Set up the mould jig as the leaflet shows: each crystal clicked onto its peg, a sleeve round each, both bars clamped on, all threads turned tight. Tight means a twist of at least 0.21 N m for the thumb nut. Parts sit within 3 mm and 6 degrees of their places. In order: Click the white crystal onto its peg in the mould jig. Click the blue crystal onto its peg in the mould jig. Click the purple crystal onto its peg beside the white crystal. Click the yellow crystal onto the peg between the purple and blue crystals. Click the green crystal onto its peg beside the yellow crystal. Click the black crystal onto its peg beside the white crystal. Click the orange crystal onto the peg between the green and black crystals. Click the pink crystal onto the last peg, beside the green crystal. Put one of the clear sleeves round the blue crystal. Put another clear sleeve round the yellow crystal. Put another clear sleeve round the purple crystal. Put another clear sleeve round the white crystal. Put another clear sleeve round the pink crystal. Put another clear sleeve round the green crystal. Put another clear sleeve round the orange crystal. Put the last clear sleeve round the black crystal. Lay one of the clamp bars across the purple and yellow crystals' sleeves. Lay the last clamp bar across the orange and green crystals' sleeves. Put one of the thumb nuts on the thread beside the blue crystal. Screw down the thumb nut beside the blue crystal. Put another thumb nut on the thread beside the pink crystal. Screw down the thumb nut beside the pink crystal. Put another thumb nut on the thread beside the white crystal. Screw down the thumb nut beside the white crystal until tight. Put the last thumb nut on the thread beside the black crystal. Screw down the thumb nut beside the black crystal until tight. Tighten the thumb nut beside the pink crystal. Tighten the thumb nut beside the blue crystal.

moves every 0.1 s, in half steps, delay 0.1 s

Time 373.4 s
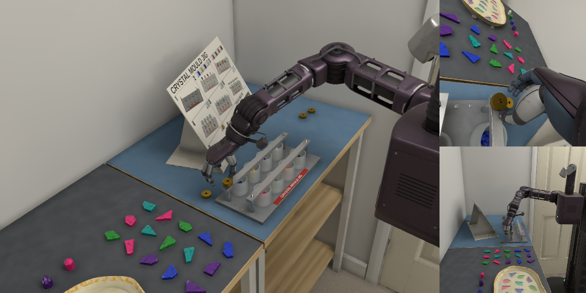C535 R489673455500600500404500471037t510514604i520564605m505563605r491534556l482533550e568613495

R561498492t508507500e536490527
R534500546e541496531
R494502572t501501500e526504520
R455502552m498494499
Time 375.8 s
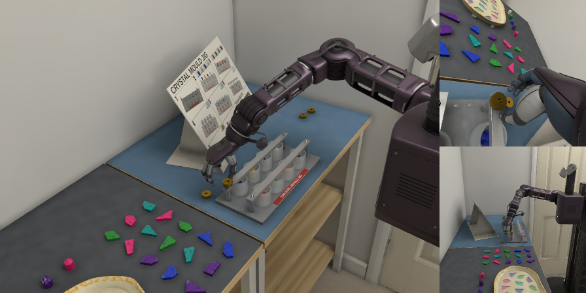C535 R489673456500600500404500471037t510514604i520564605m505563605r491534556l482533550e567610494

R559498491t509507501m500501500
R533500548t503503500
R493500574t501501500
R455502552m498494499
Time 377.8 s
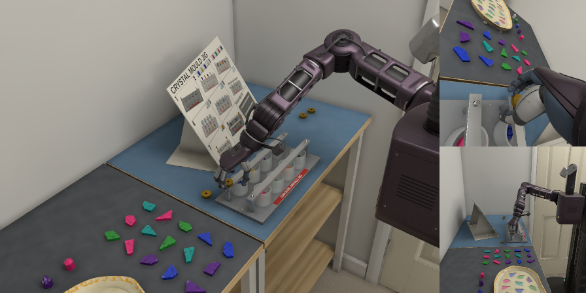C535 R498673452499600500404499471039t513515605i520563605m506569606r491534556l482533550e571605496

R469502521m499493500
R485500480i499495500m500498500
R503500460i500499500
R508500468
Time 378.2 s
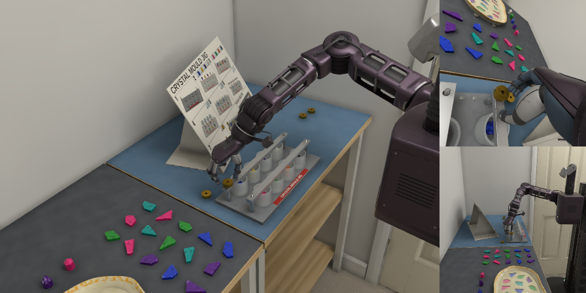C535 R493674458500600500404500471035t513515604i520563605m505563605r491534556l482533550e570606496

R504498486m500501500
hold
hold
R493500516
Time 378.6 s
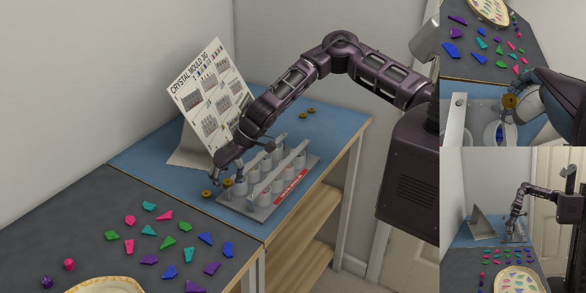C535 R494673454499600500404499471036t513515604i520563605m505564605r491534556l482533550e569605495

R485498533
R474498523
R471500496
R488500453e475488473
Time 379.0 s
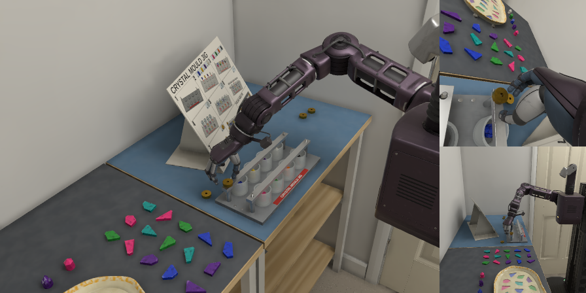C535 R491673459499600500404499472036t513515604i520563605m505564605r491534556l482533550e569607495

R516498426e480470471
R548496447500500500500
R560498488t509507501
R535500544
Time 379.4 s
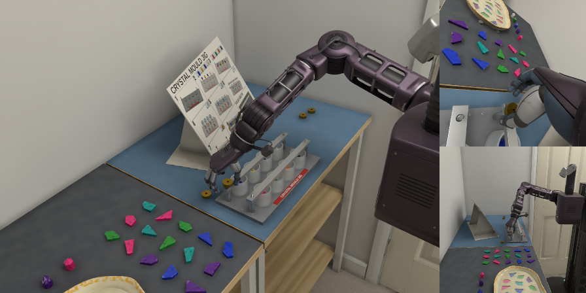C535 R493673449500600500404500471039t510512604i520563605m505564605r491534556l482533550e566603492

R494500572t500501500
R454502554
R441502509m499494499
R467500452m500498500e458494461
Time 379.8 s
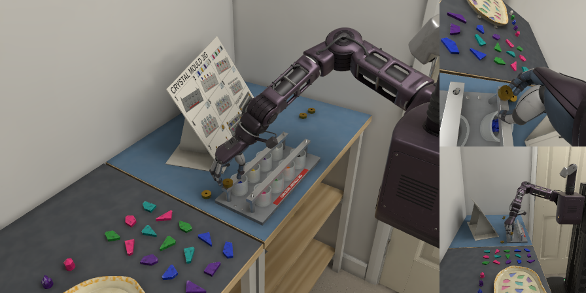C535 R493673459500600500404500471038t513515605i521566606m505565605r491534556l482533550e571605496

R507498422e475478469
R546498446e509488504
R561498490t510507501m500501500e537502534
R534500546t504503500
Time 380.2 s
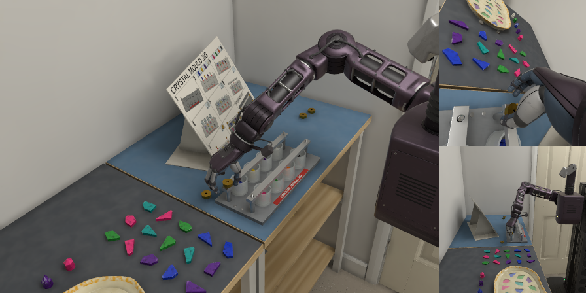C535 R493673449500600500404500471039t510512604i520564605m505563605r491534556l482533550e566604492

R496500573t501501500
R470502557m499494499
R469502521m499493499
R485500480i499495500m500498500
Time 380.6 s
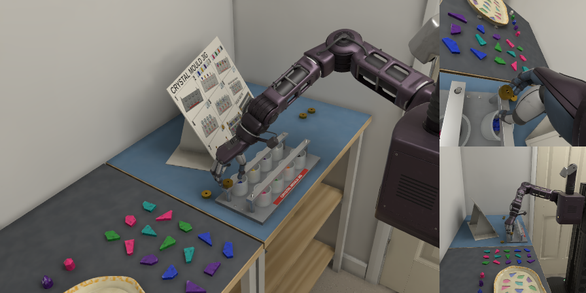C535 R495673459500600500404500471039t513515605i521567606m505565605r491534556l482533550e572606497

R502500461i500499500
R508500468m500501500
R504500486
hold
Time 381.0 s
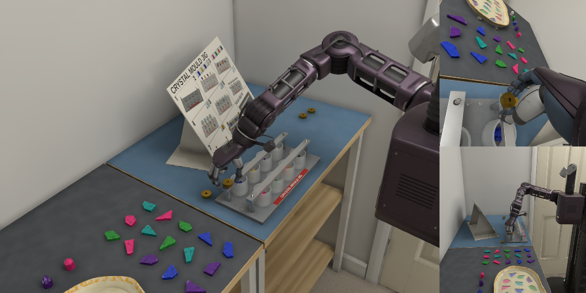C535 R494674454500600500404500471035t513515605i520563606m505563605r491534556l482533550e569606495

hold
R501472498e506478496
R496448500
R465456515
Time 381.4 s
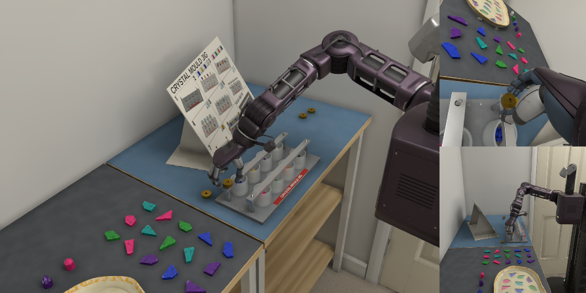C535 R494672454500600500404500472036t513515605i520563605m505564605r491534556l482533550e569604494

R433486531
R425522534
R439548528
R464556517
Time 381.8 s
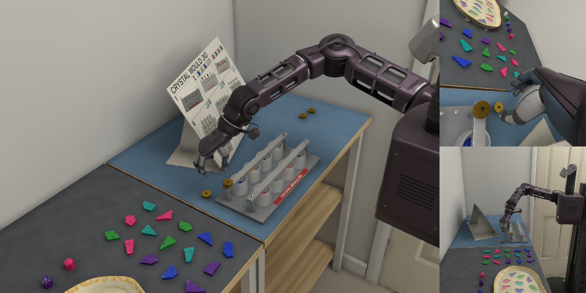C535 R483668460500600500404500471036t513515605i520563605m505564605r491534556l482533550e565608492

R486550507
R497528501e493516497
R499512497500500500500e497502497
hold
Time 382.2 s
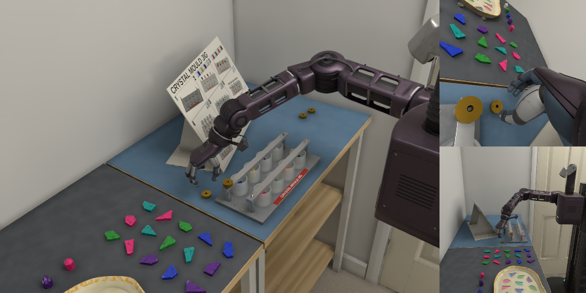C535 R478678462500600500404500471036t513515605i520563605m505564605r491534556l482533550e561616490

hold
R501512498
R501526498
R501540498
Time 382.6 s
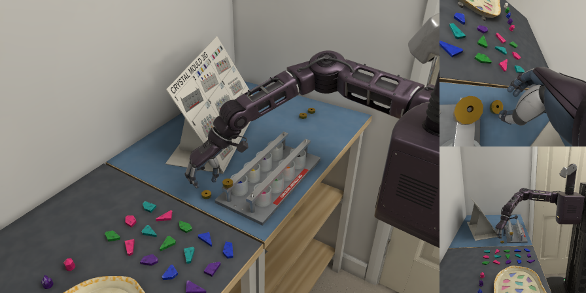C535 R478679462500600500404500471036t513515605i520563605m505564605r491534556l482533550e561617490

R501546498
R501542498
R501530498
R502516496
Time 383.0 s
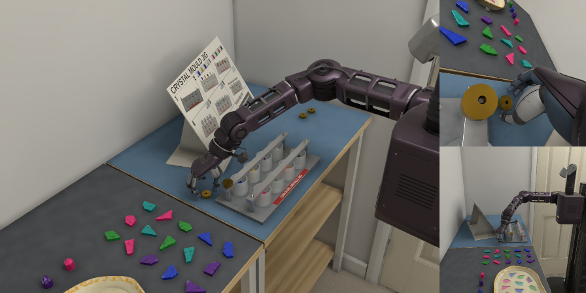C535 R478688462500600500404500471036t513515605i520563605m505564605r491534556l482533550e560622489

hold
hold
Rt500505500i500495500m500495500
hold
